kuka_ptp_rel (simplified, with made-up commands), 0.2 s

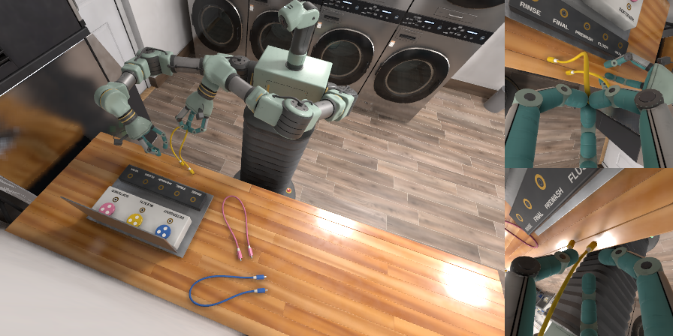R joints 88 79 -81 93 -91 103 -42, 431 -406 110, 5 54 -84, -90 -34 -27, 28, tips 0 -22 146, 19 11 147, -19 11 146. L joints 112 -20 -80 91 -134 100 46, 378 -291 230, 46 -35 -82, 65 -50 58, 4, tips 0 9 133, 9 -5 134, -8 -6 133. Torso joints 479. Base. Camera 832 73 866, -52 -12 -85, -34 94 8

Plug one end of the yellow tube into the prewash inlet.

R: PTP_REL {A1 0.01, A2 -0.23, A3 -0.12, A4 -0.52, A5 -0.09, A6 0.48, A7 -0.94}
R: GRIP(28.6)
L: PTP_REL {A1 0.05, A2 -0.76, A3 -0.07, A4 -0.86, A5 0.00, A6 -0.15, A7 -0.01}
L: GRIP(0.0)
